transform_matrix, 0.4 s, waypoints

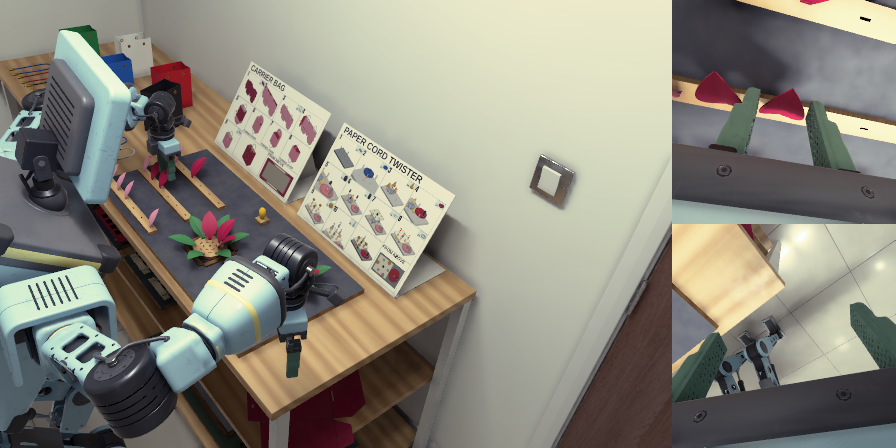R 420 -471 207, 0 0 -100, -35 -94 0, 110. L 525 365 72, 1 -1 -100, 8 -100 1, 42. Base. Camera 14 -1089 1062, 50 62 -61, 82 -57 9
right matrix: 0.938 -0.346 0.001 0.420 -0.346 -0.938 -0.001 -0.471 0.001 0.001 -1.000 0.207; gripper: 0.110
left matrix: 0.997 0.080 0.010 0.525 0.080 -0.997 -0.008 0.365 0.009 0.008 -1.000 0.072; gripper: 0.042
base: 0.000 0.000 0.000

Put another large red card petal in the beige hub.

right matrix: 0.938 -0.346 0.001 0.420 -0.346 -0.938 -0.001 -0.471 0.001 0.000 -1.000 0.208
left matrix: 0.997 0.080 0.010 0.525 0.080 -0.997 -0.008 0.365 0.009 0.009 -1.000 0.071; gripper: 0.046
